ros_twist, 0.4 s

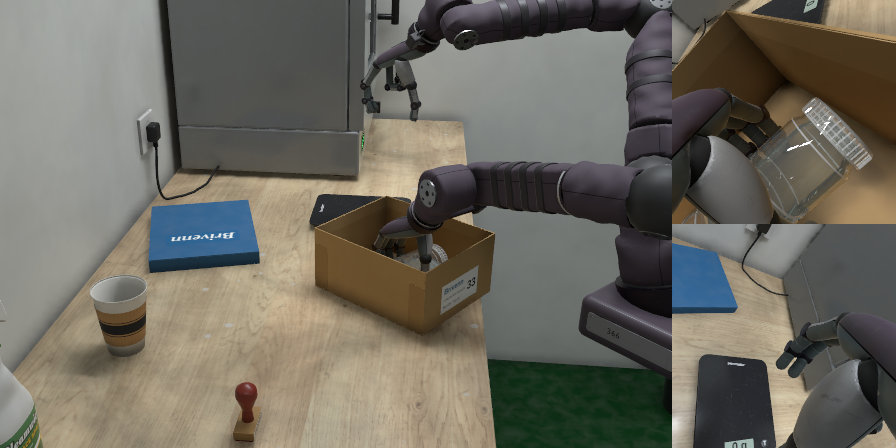R 184 -710 1153, 0 0 -100, 24 -97 0, 84, tips 15 -8 139, 24 91 141, 6 91 141, -9 32 70, -22 32 62. L 312 -507 899, 0 0 -100, 16 99 0, 60, tips 15 -1 139, 21 -77 141, 4 -75 140, -13 -76 136, -27 -78 121. Camera 1234 427 1624, -56 -71 -43, -78 62 0

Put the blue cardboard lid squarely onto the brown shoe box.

right_twist: {linear: {x: 0.000, y: 0.000, z: 0.000}, angular: {x: 0.00, y: 0.00, z: 0.00}}
right_gripper: {position: 0.084}
right_thumb: {thumb_x: 0.000, thumb_y: 0.000, thumb_z: 0.000}
right_index: {index_x: 0.000, index_y: 0.000, index_z: 0.000}
right_middle: {middle_x: 0.000, middle_y: 0.000, middle_z: 0.000}
right_ring: {ring_x: 0.000, ring_y: 0.000, ring_z: 0.000}
right_little: {little_x: 0.000, little_y: 0.000, little_z: 0.000}
left_twist: {linear: {x: 0.000, y: 0.000, z: 0.000}, angular: {x: 0.00, y: 0.00, z: 0.00}}
left_gripper: {position: 0.066}
left_thumb: {thumb_x: 0.002, thumb_y: 0.004, thumb_z: 0.001}
left_index: {index_x: 0.000, index_y: -0.010, index_z: 0.001}
left_middle: {middle_x: 0.000, middle_y: -0.015, middle_z: 0.000}
left_ring: {ring_x: 0.000, ring_y: -0.013, ring_z: 0.000}
left_little: {little_x: 0.000, little_y: -0.016, little_z: 0.000}
